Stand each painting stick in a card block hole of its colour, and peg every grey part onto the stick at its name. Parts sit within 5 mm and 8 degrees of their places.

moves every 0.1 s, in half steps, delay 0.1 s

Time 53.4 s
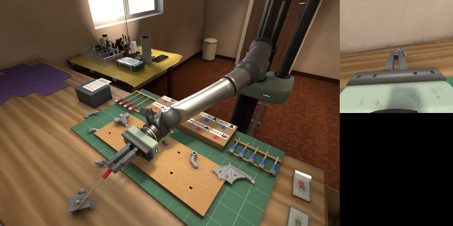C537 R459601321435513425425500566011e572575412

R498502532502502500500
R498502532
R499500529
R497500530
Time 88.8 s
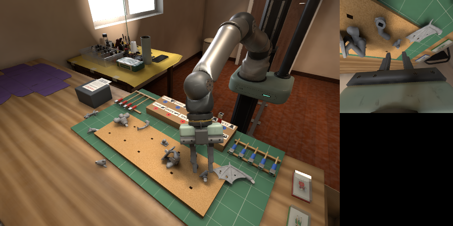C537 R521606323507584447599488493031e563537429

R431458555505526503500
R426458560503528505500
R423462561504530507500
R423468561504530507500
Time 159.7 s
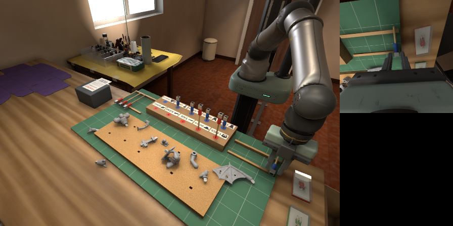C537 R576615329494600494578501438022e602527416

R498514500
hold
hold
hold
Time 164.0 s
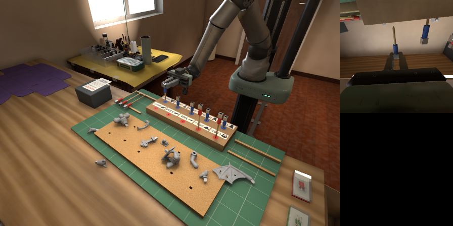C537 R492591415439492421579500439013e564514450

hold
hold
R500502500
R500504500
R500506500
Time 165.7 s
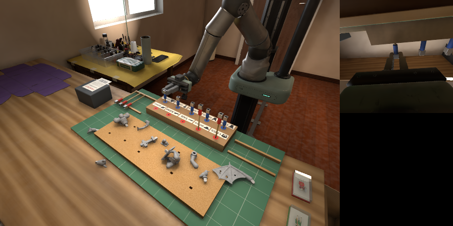C537 R492599415439492421579500439013e560520448

R500506500
hold
hold
R500500500500500500512
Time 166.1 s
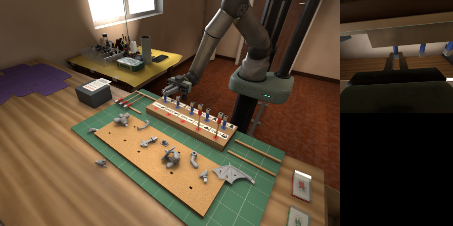C537 R492600415439492421579500439013e559521447

hold
hold
hold
hold
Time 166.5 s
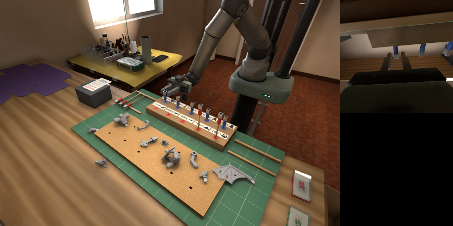C537 R492600415439492421579500439025e559521447

R503500503
R506500509
R513502517
R519504524
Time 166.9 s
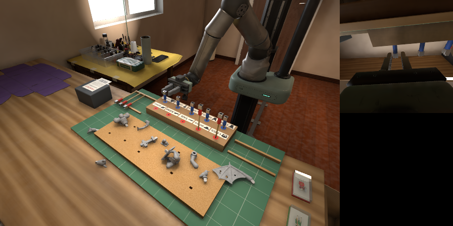C537 R493600416439492421579500439025e559521447

R519502524
R513502517
R506500509
hold
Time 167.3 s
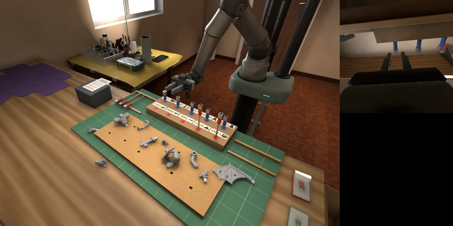C537 R497601421439492421579500439025e558521449

hold
R501494496497500497492
R502486493496500491500
R503474487491500482500
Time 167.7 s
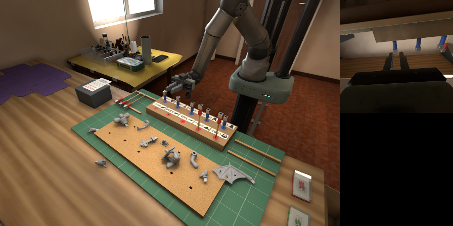C537 R497600420439492421579498439017e559520449

R501464481489500472500
R501460479486500469500
R500460477485500467500e541454523
R496466476485500467500
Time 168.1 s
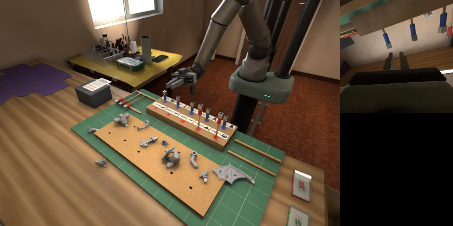C537 R497592416438497422576475440017e565511454

R495470472485500467500
R491474473485502467500
R491476473486502469500
R491480471486504469500
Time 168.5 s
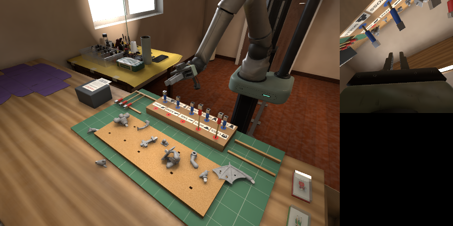C537 R496586410437504422566450444017e572503458

R489482472485504467500
R488484470485504467500
R484486471486506469500
R486488469486506469500
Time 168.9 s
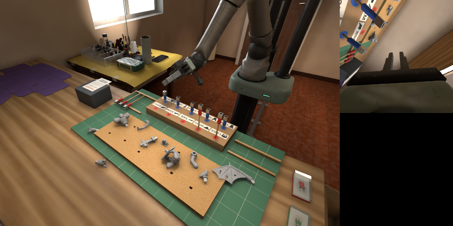C537 R493582404437511423549429449017e576499462

R484490469485506467500
R483494467483506467500
R481496466484506469500
R479500466486508469500
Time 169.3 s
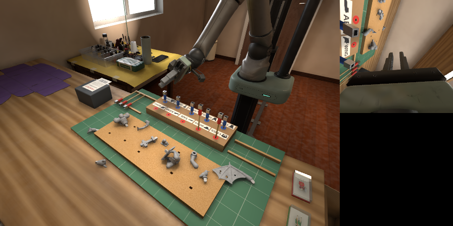C537 R489580397437517425528414457017e578498463

R479502466486508469500
R479504464486510469500
R479504464486510469500
R478506462484510469500
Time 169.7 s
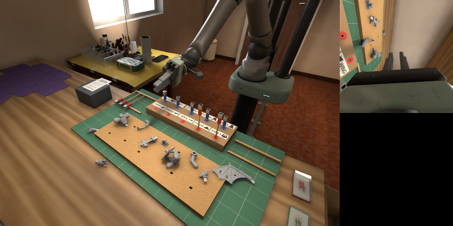C537 R484580389437524427503406466017e575500462

R474510463484510469500
R474514461486512469500
R474514461486512469500e480520485
R473516459484512471500
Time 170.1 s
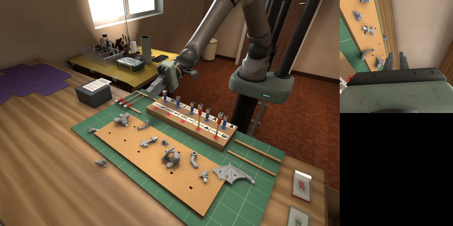C537 R479583380437531429477405479017e571503461

R471518458484512471500
R470522456486514470500
R470524456486514470500
R468526454484514471500
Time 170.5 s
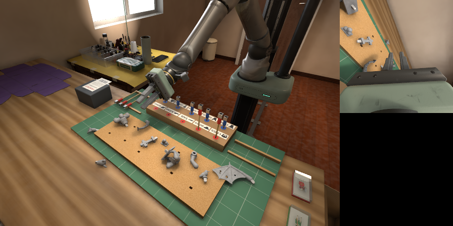C537 R472587371438537431455411493017e565509457

R464528457484516471500
R467530453484516471500
R467532453487516472500
R463538452487516472500
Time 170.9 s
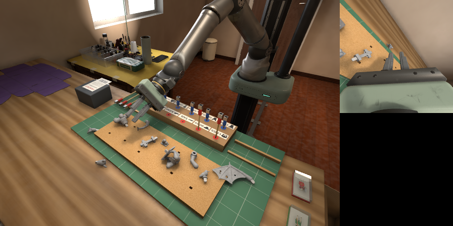C537 R465594361439543434436424509017e557519454

R462542448485516473500
R460546446485518473500
R460548446487518474500
R463544452489514480500
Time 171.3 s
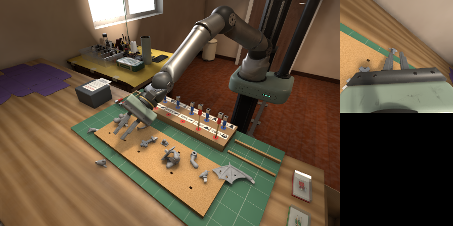C537 R456603349440549437424441526017e550535446

R467536461492510485500
R479524472496506491500
R488512485
R495504495
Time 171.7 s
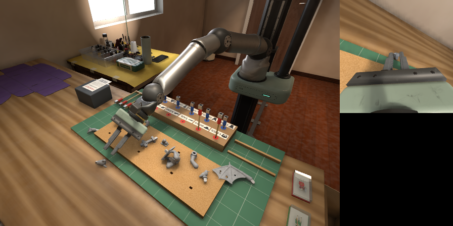C537 R450610342441552438420450534017e547552438

R500502498
hold
hold
R507496502503498503509
R514494505508494506500
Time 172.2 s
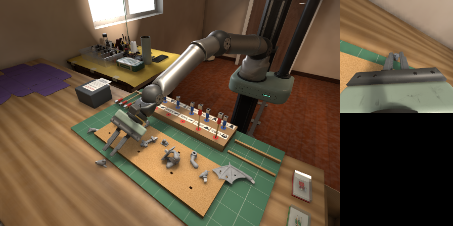C537 R449611341441552438420450534017e546555438

R526490506515488511500
R535490510522484513500
R542484510525480516500
R542486512525478516500
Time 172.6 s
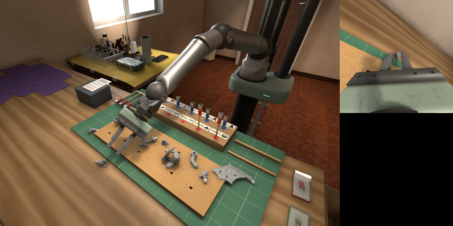C537 R455609342442554439422441522026e549546439

R544486512525478516500
R546484511525480516500
R546484511525478516500
R544486512525478516500
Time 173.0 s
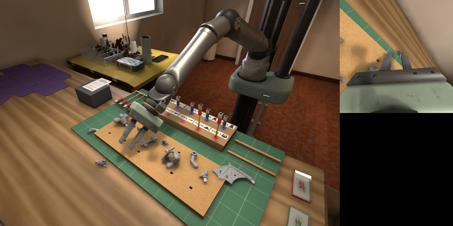C537 R464605345444558440429429497026e554535440

R542486512524478514500
R546486509524476514500
R544486512524476514500
R544486512524476514500e517466516
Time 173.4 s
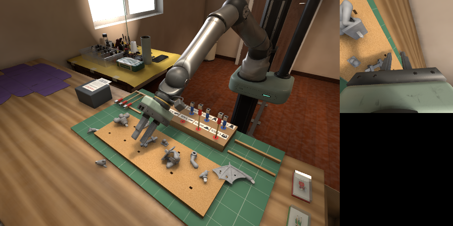C537 R474602347447562442441424472026e559526442

R544484512524476514500e515468519
R544484512522476515500e517470516
R544486512522476515500
R544486512522474515500
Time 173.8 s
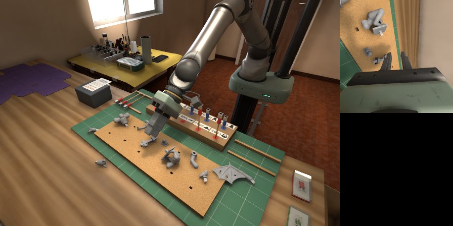C537 R484599350450567445457426448026e563518446

R544486512522474513500
R544484512522474513500
R544484512522474513500
R546484509522474513500
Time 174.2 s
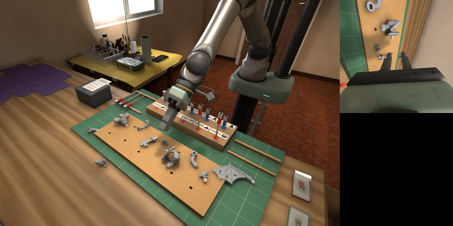C537 R494595352454571447478432430026e567512450

R544486512522472513500
R544486512522472513500
R542486512520472514500
R546486511519472512500
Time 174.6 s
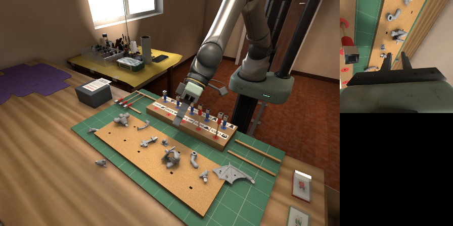C537 R504592355457575450500444417026e570507454

R544484512519472512500
R544484512519472512500
R546484511519470512500
R544486512519470512500
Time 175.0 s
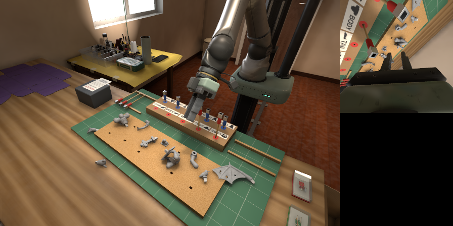C537 R514589357460578452524458412026e573503459

R544486512519470512500
R544486512517470512500
R544484512517470510500e505488521
R546484511517470510500e503490520
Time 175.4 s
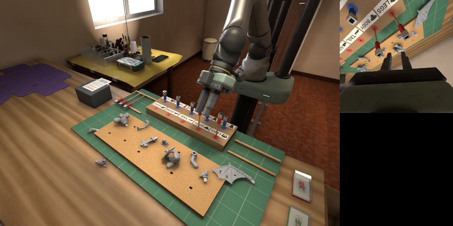C537 R524585360464581455547474416026e576499463

R542486512517470510500
R544486512517470510500
R544486510517470510500
R539490509515472509500
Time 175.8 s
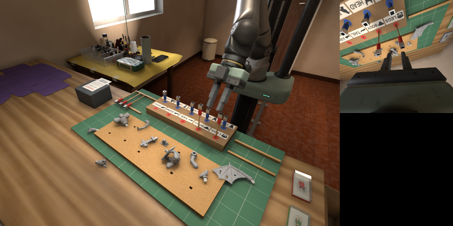C537 R534582362467584457567489427026e577497467

R528502503512478505500
R514512497507486504500
R502516493504492501500
R499512494
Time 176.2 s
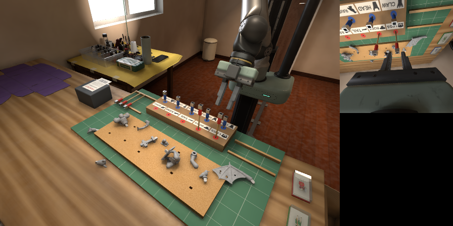C537 R540582363470586460579499439026e578496468

R497508497500500500500
hold
R500500500
hold
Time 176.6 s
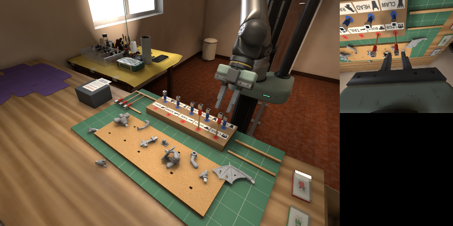C537 R540584362470587460580500440026e577497467

hold
R500504498
R497512495
R493520489
R491522488
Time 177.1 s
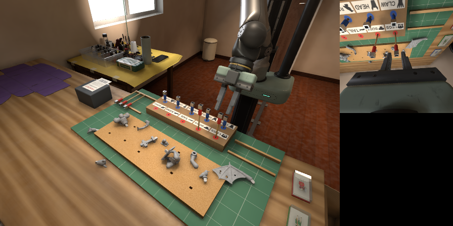C537 R539585361470587460580499440026e576498466

R494518491
R497512495
R497506497
hold
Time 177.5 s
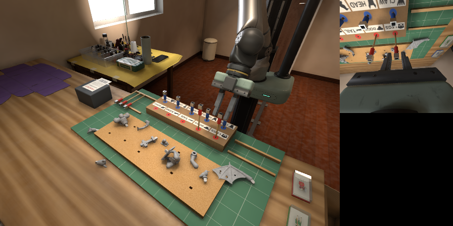C537 R538589360470587460580499440026e575500463

hold
R500498502500502500474
hold
R502500500
hold
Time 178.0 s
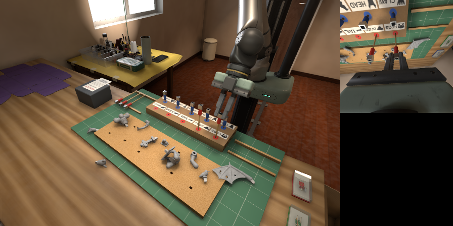C537 R538589360470587460579499439013e575500463

hold
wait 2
R500498500
R500492500
R500486500
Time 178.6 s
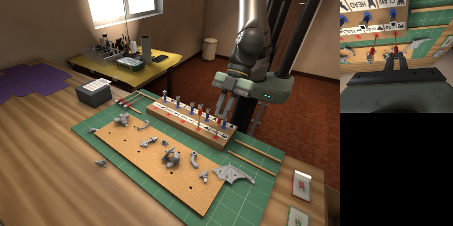C537 R538589360470587460579500439013e575500463

R500478500
R500470500
R500470500
R500474500
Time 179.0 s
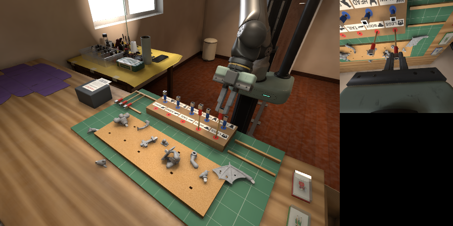C537 R538583360470587460579499439013e576499464

R500480500
R500486500
Re495500503
hold
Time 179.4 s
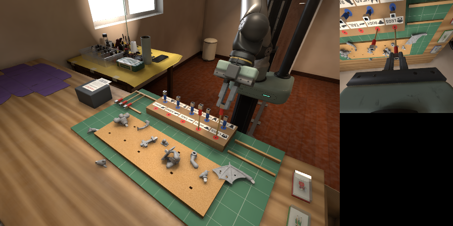C537 R538579360470587460579499439013e577498465

hold
hold
R483498498499500502500
R464494497497502505500
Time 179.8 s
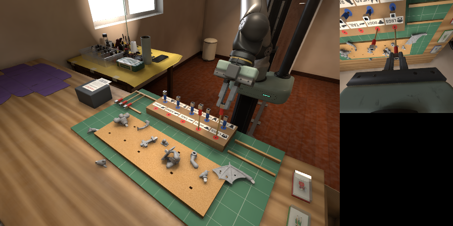C537 R538579360470587460579500439013e576498466

R436490493493504506500
R413488489487506507500
R396492489488508509500
R394496488488508509500
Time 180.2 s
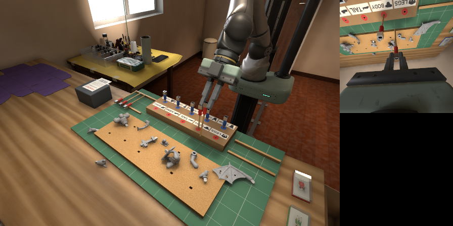C537 R522577358464582456577500436013e572500465

R391500486488508509500e456536490
R390502489486506510500
R390504489486506512500
R394506488488506511500
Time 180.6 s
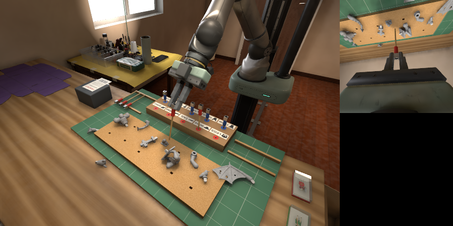C537 R498577356456575451573499432013e563508463

R394512488488508511500
R392516488488508511500
R396518487488506511500
R394522488489508513500
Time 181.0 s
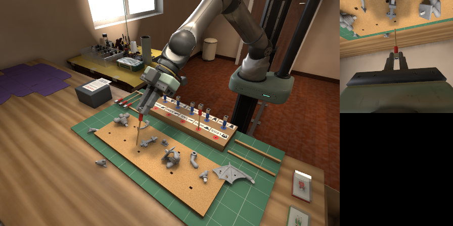C537 R474580353448567448570499428013e554519458

R396526489487508516500
R404530487489508513500
R421534491490508511500
R445538493494506510500
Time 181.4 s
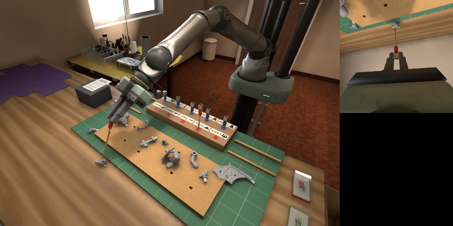C537 R452587351439558446565499424013e546535452

R472536495
R491532498499500502500e493520496
R500520498e496510499
R505514497e501502496
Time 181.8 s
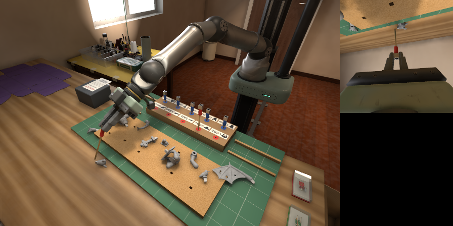C537 R446594351436554446564500423013e543544448

R510506489e506498492
R515500486e508496490
R520502482e511494487
R524500480e515492484
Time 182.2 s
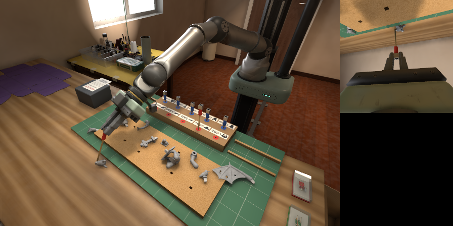C537 R449595348436554446564500423013e544544447

R523500478e513494484
R524500480e511494487
R524500480
R523500478
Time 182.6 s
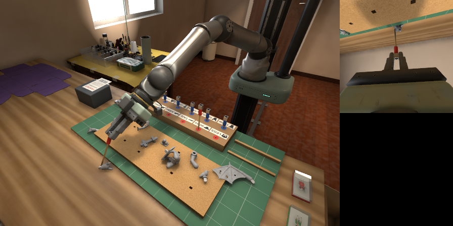C537 R454595344436554446564500423013e547542443

R521500478
R524500480
R522500482
R518498483
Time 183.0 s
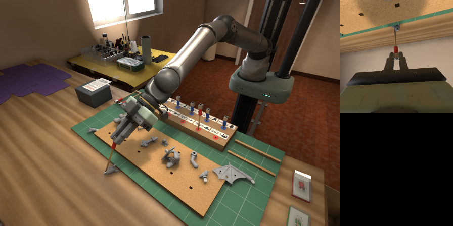C537 R459595339436554446564500423013e550541440

R514490488
R509478494
R510466499501498498500
R518458506503496497500
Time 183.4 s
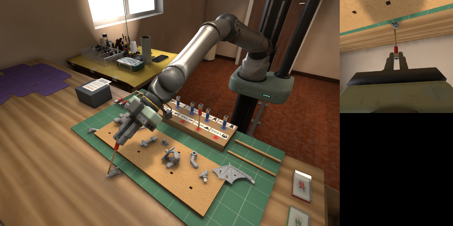C537 R462592336436555446564500424013e552540439

R540462511505492495500
R560474510506488492500
R567482512508486492500
R567486512508486492500
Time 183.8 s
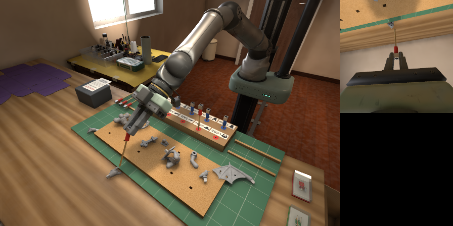C537 R471585339442559444569500428013e554531444

R551490508506488492500
R530494505505492495500
R511500503
hold
